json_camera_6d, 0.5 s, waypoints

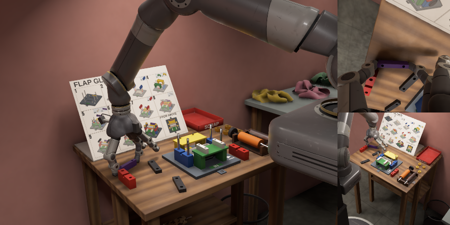R -139 166 1169, 6 94 33, 59 -30 75, 79, tips 0 -54 176, 30 117 163, 0 49 178, -30 120 161. Base. Camera 547, -4 -95 -32
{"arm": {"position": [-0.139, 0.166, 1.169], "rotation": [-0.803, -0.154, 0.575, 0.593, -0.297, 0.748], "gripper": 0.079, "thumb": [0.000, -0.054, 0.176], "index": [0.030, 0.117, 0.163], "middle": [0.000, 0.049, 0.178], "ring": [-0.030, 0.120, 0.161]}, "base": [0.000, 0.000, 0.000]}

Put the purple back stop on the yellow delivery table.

{"arm": {"position": [-0.126, 0.133, 1.167], "rotation": [-0.788, -0.161, 0.594, 0.613, -0.293, 0.733], "gripper": 0.064, "thumb": [0.000, -0.043, 0.175], "index": [0.030, 0.105, 0.171], "middle": [0.000, 0.031, 0.176], "ring": [-0.030, 0.106, 0.171]}, "base": [0.000, 0.000, 0.000]}
